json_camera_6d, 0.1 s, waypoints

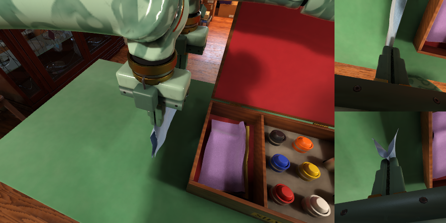R 38 -114 453, 1 65 76, 94 25 -22, 2. L -22 16 335, 0 65 76, 94 26 -21, 2. Base. Head -6 49. Camera 489, 0 -66 -75
{"right": {"position": [0.038, -0.114, 0.453], "rotation": [0.333, -0.717, 0.612, 0.943, 0.249, -0.220], "gripper": 0.002}, "left": {"position": [-0.022, 0.016, 0.335], "rotation": [0.335, -0.717, 0.612, 0.942, 0.257, -0.214], "gripper": 0.002}, "base": [0.000, 0.000, 0.000], "head": [-0.098, 0.850]}

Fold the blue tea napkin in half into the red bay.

{"right": {"position": [0.037, -0.115, 0.453], "rotation": [0.332, -0.718, 0.612, 0.943, 0.248, -0.221], "gripper": 0.000}, "left": {"position": [-0.023, 0.016, 0.337], "rotation": [0.335, -0.716, 0.613, 0.942, 0.256, -0.215], "gripper": 0.000}, "base": [-0.019, -0.035, -0.006], "head": [-0.098, 0.849]}
